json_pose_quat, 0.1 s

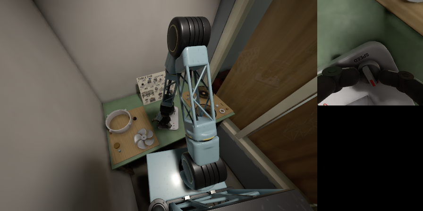R 476 78 824, 5 5 -100, 71 70 8, 26, tips 0 -27 158, 30 96 176, 0 23 160, -30 96 176. Base. Camera 15 191 1700, 61 -10 -78, -16 -99 0
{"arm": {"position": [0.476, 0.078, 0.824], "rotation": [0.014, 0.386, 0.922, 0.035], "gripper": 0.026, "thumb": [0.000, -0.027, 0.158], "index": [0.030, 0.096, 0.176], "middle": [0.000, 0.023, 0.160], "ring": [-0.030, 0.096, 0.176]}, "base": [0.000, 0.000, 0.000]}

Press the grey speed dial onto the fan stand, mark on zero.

{"arm": {"position": [0.476, 0.077, 0.830], "rotation": [0.014, 0.387, 0.921, 0.034], "gripper": 0.011, "thumb": [0.000, -0.016, 0.153], "middle": [0.000, 0.005, 0.153], "ring": [-0.030, 0.095, 0.176]}}
